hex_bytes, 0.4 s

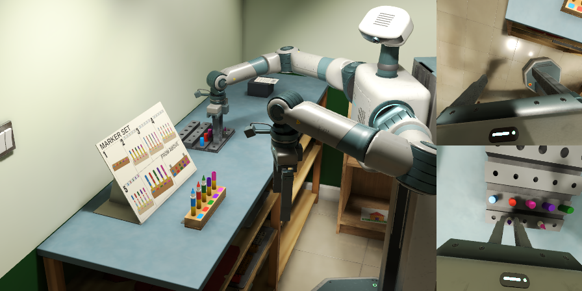R -5 1003 2184, 0 100 0, 36 0 93, 25. L 159 754 1255, 0 100 0, -4 0 100, 128. Base. Camera 1836, 0 43 90, 100 0 0

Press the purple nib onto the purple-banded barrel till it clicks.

7FF8017A8800800800FFF800800800800800800000800800800
